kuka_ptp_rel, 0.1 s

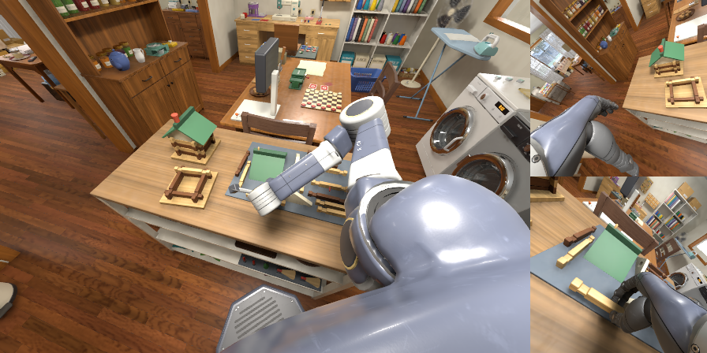R joints 39 86 -126 117 37 -89 138, 411 -224 59, 5 -4 -100, 71 -70 7, 11, tips 15 33 124, 24 59 125, 6 59 125, -10 40 60, -21 40 55. L joints 61 94 -41 97 78 -107 30, 465 305 427, 0 0 -100, -100 0 0, 96, tips 15 12 123, 21 -106 124, 4 -106 125, -13 -107 122, -28 -104 102. Torso joints 630. Base. Head -28 51. Camera 100 -36 645, 55 -30 -78, -47 -88 0

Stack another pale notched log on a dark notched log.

R: PTP_REL {A1 -1.62, A2 0.93, A3 3.16, A4 -0.55, A5 2.68, A6 -1.31, A7 -1.62}
R: GRIP(0.0)
L: PTP_REL {A1 -0.04, A2 0.05, A3 -0.01, A4 -0.12, A5 0.00, A6 0.01, A7 -0.05}
